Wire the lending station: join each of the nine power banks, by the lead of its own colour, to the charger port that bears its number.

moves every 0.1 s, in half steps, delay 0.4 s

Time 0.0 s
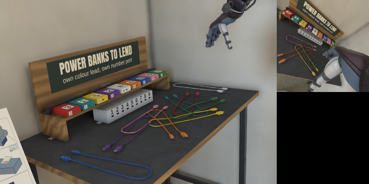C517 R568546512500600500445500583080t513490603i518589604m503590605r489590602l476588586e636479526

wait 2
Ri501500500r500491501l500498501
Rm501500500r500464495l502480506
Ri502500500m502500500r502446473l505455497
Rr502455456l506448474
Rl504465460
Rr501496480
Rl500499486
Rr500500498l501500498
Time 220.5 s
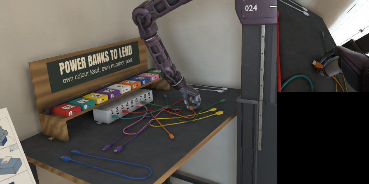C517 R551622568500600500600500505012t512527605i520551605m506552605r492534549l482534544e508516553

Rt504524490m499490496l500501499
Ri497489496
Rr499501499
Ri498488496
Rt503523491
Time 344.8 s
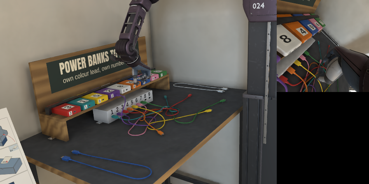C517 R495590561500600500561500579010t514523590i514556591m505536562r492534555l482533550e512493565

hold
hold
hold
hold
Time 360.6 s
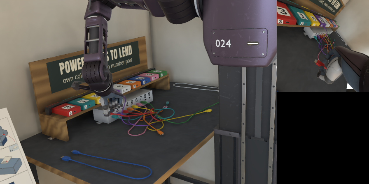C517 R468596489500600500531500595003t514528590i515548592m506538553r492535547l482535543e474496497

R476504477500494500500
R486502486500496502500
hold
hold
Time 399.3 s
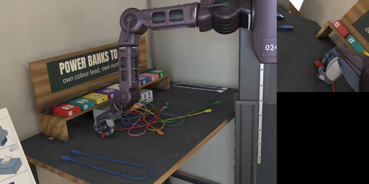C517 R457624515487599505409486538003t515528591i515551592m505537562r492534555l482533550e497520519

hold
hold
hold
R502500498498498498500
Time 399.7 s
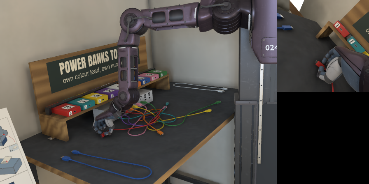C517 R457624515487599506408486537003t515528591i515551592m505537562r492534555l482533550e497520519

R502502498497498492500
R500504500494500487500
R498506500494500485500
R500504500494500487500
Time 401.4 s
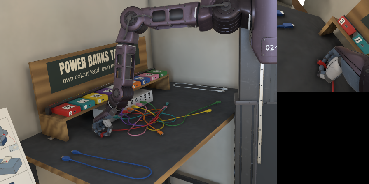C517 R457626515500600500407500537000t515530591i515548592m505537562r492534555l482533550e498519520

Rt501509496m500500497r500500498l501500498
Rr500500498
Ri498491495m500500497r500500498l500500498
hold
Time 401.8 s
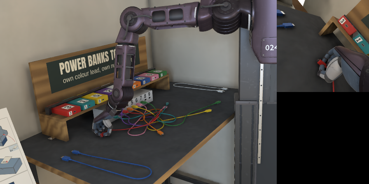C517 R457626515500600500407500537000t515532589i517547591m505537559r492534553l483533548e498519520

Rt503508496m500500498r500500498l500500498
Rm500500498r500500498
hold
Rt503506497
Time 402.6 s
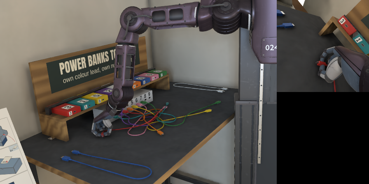C517 R457626515500600500407500537000t514532589i521546591m505537554r492533549l482533544e498519520

Rt500491501i499510500m500500503r500500502l500500501
Rt500493501i495508501m500500505l500500501
Rt500496500i494505500m500500505r499501504l500500501
Rt501499500i495501500m500500504l500500503
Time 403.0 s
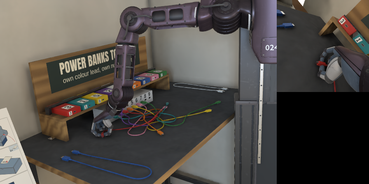C517 R457626515500600500407500537001t513529590i522549591m505537555r492533550l482533545e498519520

Ri497501500m500500503
Ri498500500r500500502l500500503
hold
Ri499500500
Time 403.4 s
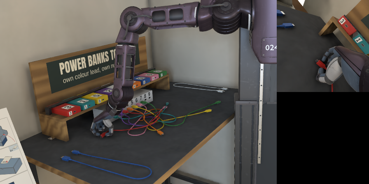C517 R457626515500600500407500537011t514522590i517556591m505537560r491534553l482533547e498519520

Ri499500500
hold
Ri499501501
hold
R502498500
R502488500
R502474502
R505456507e512466528
R508446515i500499499e518460536
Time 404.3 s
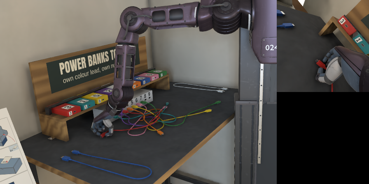C517 R457626515500600500407500537011t515522590i514556592m505537562r491534555l482533550e498519520

R508452515e517464530
R506464511
R503482504
R502494500
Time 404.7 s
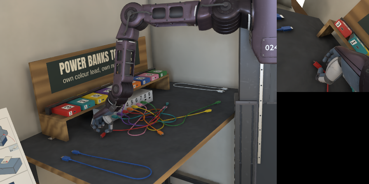C517 R457619516500600500407500537012t515522590i514557592m505537562r491534555l482533550e500512525

hold
hold
R501510492500502500500t500502500i500499500
R498522484500504500500t500504499i501496499m500500499r500500499l501500499
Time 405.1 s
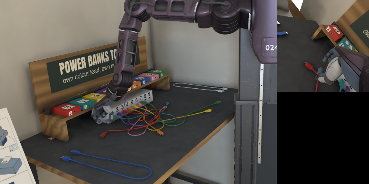C517 R458613518500600500407500537011t515522590i514556591m505537562r491534555l482533550e502508528

R497532478500506500500t500501500i500499500m500500501r500500501l501500500
R496540476500506500500t500504499i500497499m500500499r500500499
R497540482500504500500t500499500i500499500m500500501r500500501l500500501
R500534490t500503499i500496499m500500499r500500499l500500499
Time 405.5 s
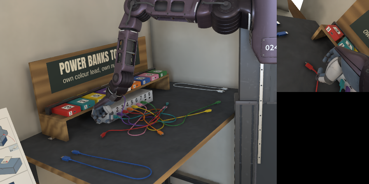C517 R458615517500600500407500538010t515523591i514556591m505537562r491534555l482533550e501511526

R502524498t500499500i500499500m500500501r500500501l500500501
R502516500t500500501i500501501
Rt500499501l500500501
hold
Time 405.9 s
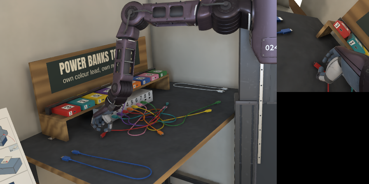C517 R457623514500600500409500541006t515525590i515553591m505536562r491534555l482533550e498518521

hold
Rt500505500i500495500
hold
Rt500505500
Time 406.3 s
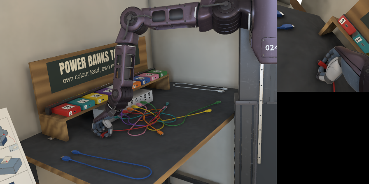C517 R457626514500600500409500541007t515525591i515553592m505536562r492534556l482533550e498520520

Ri501495500
Rt500499500i501495500
Rt500499499i500498499r500500499
Rt500503497i500497497m500500498r500500498l500500498
Rt501507496i501496497m500500497l501500498
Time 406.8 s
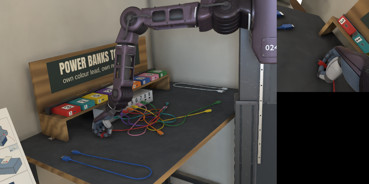C517 R457626514500600500409500541000t515530591i515549592m506536562r492534556l482533550e498519520

Rt501506497r500500497
Rt501507498i501495498m500500497l501501498
Rt501506498m500500497r500500498l501500498
Rr500500498l500500498
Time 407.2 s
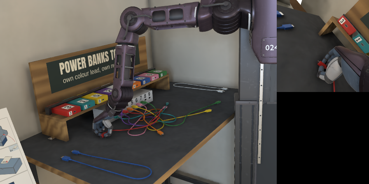C517 R457626514500600500409500541000t514529590i516546591m506537562r492534555l482533549e498520520

Ri501494497m500500497r500500498l500500498
hold
Rm500500497r500500498l500500498
hold
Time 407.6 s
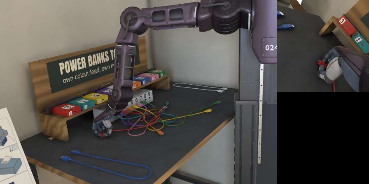C517 R457626514500600500409500541000t515531590i516547591m506537558r492534552l483533547e498520520

hold
R502488498500502500500m500501498r500501498l500501499
R503478495
R505478491500508500500
R503486483500518500500
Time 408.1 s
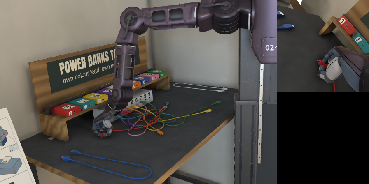C517 R457626514500600500409500541000t515531590i516547591m506537554r492534550l482533544e498520520

R504488473500526500500
R505488467500532500500
R507488465500536500500
R509488464502536500500r500501499l500501499
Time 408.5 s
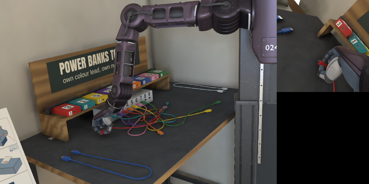C517 R457622512500600500412500547000t515531590i516547591m506538552r492535548l482534544e498517521

R507486465502536500500
R506488463500536500500
R507488465500538500500
R506488463500536500500
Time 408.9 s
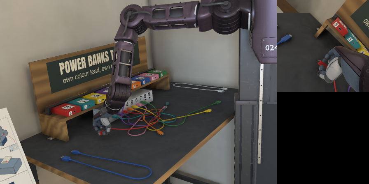C517 R458620505500600500426500568000t515531590i516547591m506538552r492535548l482534543e497519519

R504490459500534500500
R501492455500534500500
R497494452500532500500
R492498449500528500500
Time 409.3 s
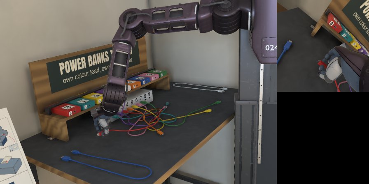C517 R459617497500600500447500585000t515531590i516547591m506538552r492536547l482535543e496522515

R492502449500524500500
R492504449500524500500e495522440
R490502447500524502500e495514426
R488498445500522502500e498508423
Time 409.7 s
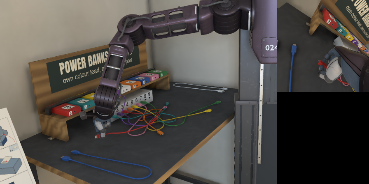C517 R458616487500600500468500595000t515531590i516547591m506538552r492536547l482535543e495528507

R488500447502522500500e506510420
R488500451500522500500e508516422
R492500459500518502500e510516432
R495500470500512502500e510512450
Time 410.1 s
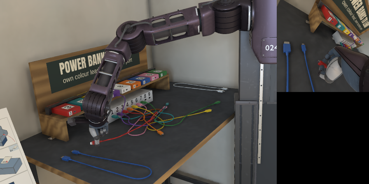C517 R456617476500600500485500599000t514531590i516547591m506538552r492536547l482535543e494531493

R500498484500506500500
hold
hold
hold
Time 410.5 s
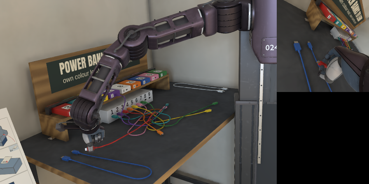C517 R453617468500600500499500600000t514531590i516547591m506538552r492536547l482535543e496534479

hold
R502498500
R505498505498502500500
R510500515492504501500t503506498i501493496
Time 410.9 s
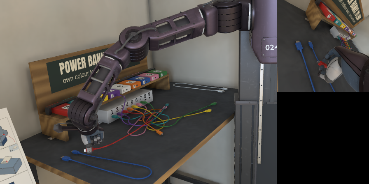C517 R453617467500600500499500600000t514531590i516547591m506538552r492536547l482535543e496534478

R519502529484504500500
R525504545478506501500
R533506554472508500500
R537506557468510501500
R534506551470510501500
